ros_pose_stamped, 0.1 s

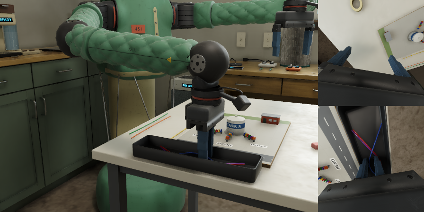R 1050 -181 763, 0 0 -100, 63 -78 0, 19. L 856 233 960, 0 0 -100, 0 -100 0, 110. Camera 1622 -517 1048, -90 35 -25, 37 93 -1
right_pose: {position: {x: 1.0502, y: -0.1809, z: 0.7627}, orientation: {x: 0.944, y: 0.331, z: 0.002, w: 0.001}}
right_gripper: {position: 0.0185}
left_pose: {position: {x: 0.8562, y: 0.2328, z: 0.9601}, orientation: {x: -1.000, y: 0.000, z: 0.001, w: 0.001}}
left_gripper: {position: 0.1100}

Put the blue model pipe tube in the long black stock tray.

right_pose: {position: {x: 1.0499, y: -0.1814, z: 0.7679}, orientation: {x: 0.944, y: 0.331, z: 0.002, w: 0.001}}
left_pose: {position: {x: 0.8562, y: 0.2328, z: 0.9601}, orientation: {x: -1.000, y: 0.000, z: 0.000, w: 0.001}}
